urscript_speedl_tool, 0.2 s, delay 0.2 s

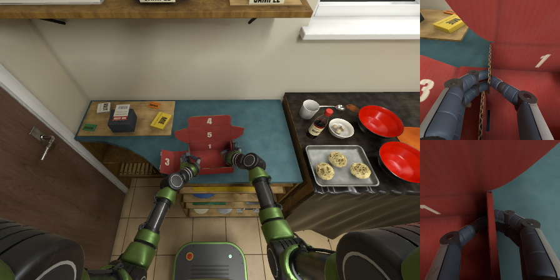R 102 872 500, -1 70 71, 100 -4 6, 6, tips 0 -11 144, 12 12 145, -12 12 144. L -101 868 462, -10 56 83, 100 7 7, 0, tips 0 6 143, 12 -8 146, -12 -7 146. Base. Head 0 57. Camera 906, 0 84 54, 100 0 0

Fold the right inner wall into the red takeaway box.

speedl(in_tool([-0.004, -0.003, 0.009, 0.03, 0.20, 0.02]), a=5) # right
rq_move(254) # right
set_thumb([0.000, -0.018, 0.013]) # right
set_index([0.000, 0.017, 0.008]) # right
set_middle([0.000, 0.006, 0.006]) # right
speedl(in_tool([0.000, 0.000, 0.000, 0.00, 0.00, 0.00]), a=5) # left
rq_move(255) # left
set_thumb([0.000, 0.000, 0.000]) # left
set_index([0.000, 0.000, 0.000]) # left
set_middle([0.000, 0.000, 0.000]) # left
set_base([0.000, 0.000, 0.00])
set_head([0.00, 0.00])
